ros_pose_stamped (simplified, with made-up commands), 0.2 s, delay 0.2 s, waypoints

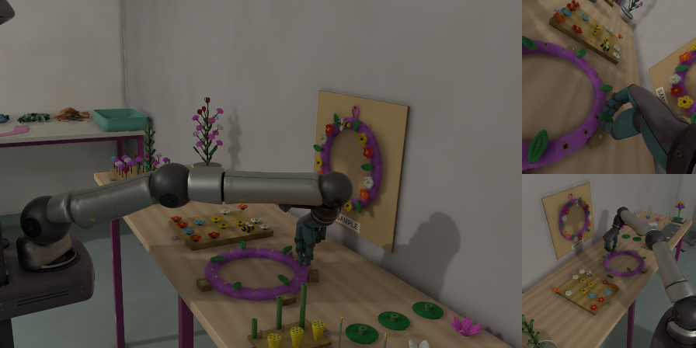R 596 -327 46, 0 0 -100, 31 95 0, 13, tips 16 33 125, 24 61 125, 7 61 126, -10 43 56, -22 42 50. Base. Camera -92 -1206 557, 51 82 -26, 85 -52 3
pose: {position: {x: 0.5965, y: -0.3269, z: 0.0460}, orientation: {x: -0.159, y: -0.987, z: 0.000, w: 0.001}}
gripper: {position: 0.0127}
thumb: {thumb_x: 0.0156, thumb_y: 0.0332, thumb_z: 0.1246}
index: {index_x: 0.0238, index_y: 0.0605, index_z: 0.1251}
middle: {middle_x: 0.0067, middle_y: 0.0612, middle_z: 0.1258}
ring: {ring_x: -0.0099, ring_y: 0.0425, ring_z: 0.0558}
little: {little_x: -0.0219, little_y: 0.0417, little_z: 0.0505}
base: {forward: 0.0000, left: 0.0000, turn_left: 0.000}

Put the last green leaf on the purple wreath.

pose: {position: {x: 0.5958, y: -0.3269, z: 0.0402}, orientation: {x: -0.161, y: -0.987, z: 0.000, w: 0.001}}
gripper: {position: 0.0005}
thumb: {thumb_x: 0.0156, thumb_y: 0.0347, thumb_z: 0.1240}
index: {index_x: 0.0238, index_y: 0.0600, index_z: 0.1246}
middle: {middle_x: 0.0066, middle_y: 0.0602, middle_z: 0.1253}
ring: {ring_x: -0.0102, ring_y: 0.0419, ring_z: 0.0560}
little: {little_x: -0.0211, little_y: 0.0405, little_z: 0.0516}
base: {forward: -0.0006, left: 0.0004, turn_left: 0.000}
